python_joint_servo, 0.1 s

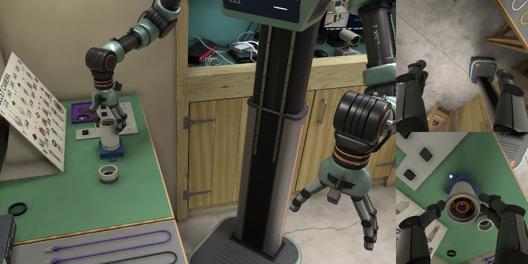R joints -15 36 104 35 -86 -94, 344 -400 944, 0 -1 -100, -22 98 0, 61, tips 0 -39 145, 12 39 146, -12 39 146. L joints 18 27 96 29 -114 93, 489 382 1089, 0 0 -100, 0 -100 0, 126, tips 0 75 145, 12 -74 147, -12 -74 147. Torso joints 931. Base. Camera 1090 475 1627, -70 -48 -53, -58 82 3
right.servo_j([-0.268, 0.635, 1.822, 0.605, -1.510, -1.640])
right.gripper.move(0.061)
right.move_thumb(0.000, -0.039, 0.145)
right.move_index(0.012, 0.039, 0.146)
right.move_middle(-0.012, 0.039, 0.146)
left.servo_j([0.322, 0.476, 1.683, 0.498, -1.991, 1.627])
left.gripper.move(0.126)
left.move_thumb(0.000, 0.075, 0.145)
left.move_index(0.012, -0.074, 0.147)
left.move_middle(-0.012, -0.074, 0.147)
torso.move(0.931)
base.move(0.000, 0.000, 0.000)

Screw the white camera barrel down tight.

right.servo_j([-0.268, 0.633, 1.824, 0.602, -1.509, -2.154])
right.move_thumb(0.000, -0.040, 0.145)
